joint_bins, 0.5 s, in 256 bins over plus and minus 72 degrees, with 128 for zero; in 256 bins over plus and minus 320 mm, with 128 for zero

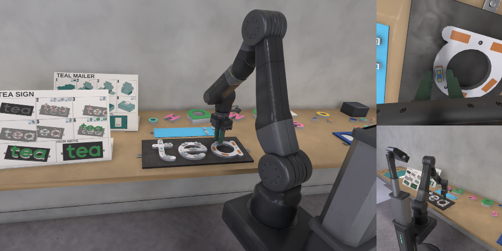R joints -3 34 102 0 45 88, 478 -44 41, 0 0 -100, -100 -8 0, 24. Torso joints 439. Base. Camera -324 547 586, 80 -42 -44, -43 -90 6

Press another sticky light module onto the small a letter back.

130 135 108 128 141 71 62 128 128 128 128
